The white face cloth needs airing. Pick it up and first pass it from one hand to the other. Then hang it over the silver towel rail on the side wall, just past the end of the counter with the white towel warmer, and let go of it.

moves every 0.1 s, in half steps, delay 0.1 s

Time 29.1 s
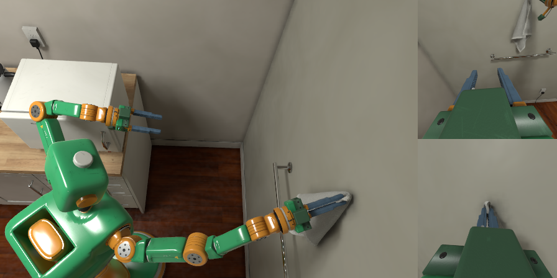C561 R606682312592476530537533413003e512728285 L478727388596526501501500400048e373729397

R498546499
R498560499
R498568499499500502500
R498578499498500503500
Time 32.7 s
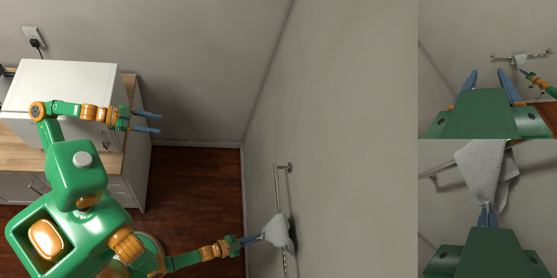C561 R582815312595510531526534410003e476799279 L478727389596526501501500400048e373729397

hold
R501498498
hold
hold
hold
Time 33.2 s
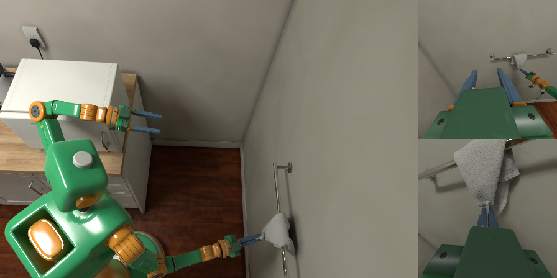C561 R582815312594510531526534410003e477799279 L478727389596526501501500400048e373729397

hold
R498504499
R498510499
R498518499
R498524499
R497520498
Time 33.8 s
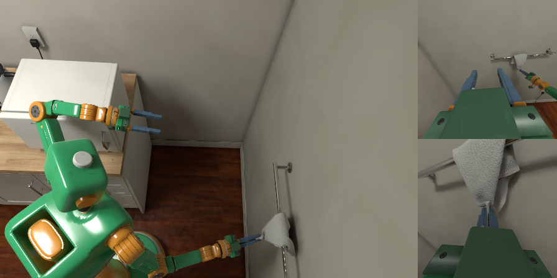C561 R582816312595510531526534410003e477798279 L478727389596526501501500400048e373729397

R498514496499500502500
hold
R498502499
hold
